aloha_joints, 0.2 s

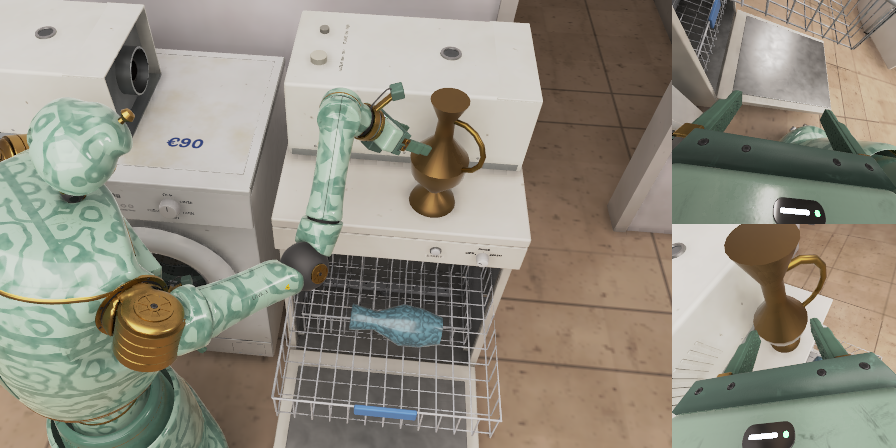R joints 82 2 -22 81 135 123 -20, 736 -178 562, 77 -19 -60, -17 -98 9, 70. L joints -10 20 -37 99 -145 26 -45, 284 22 23, 40 -68 -61, -78 -61 17, 110. Torso joints 215. Camera 17 -806 1420, 41 49 -77, 78 -63 1
[-0.172, 0.352, -0.646, 1.725, -2.527, 0.448, -0.783, 1.00, 1.434, 0.034, -0.390, 1.411, 2.352, 2.146, -0.357, 0.64, 0.215]

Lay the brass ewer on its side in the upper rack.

[-0.172, 0.351, -0.646, 1.726, -2.528, 0.449, -0.782, 1.00, 1.497, -0.022, -0.367, 1.336, 2.295, 2.139, -0.253, 0.64, 0.215]
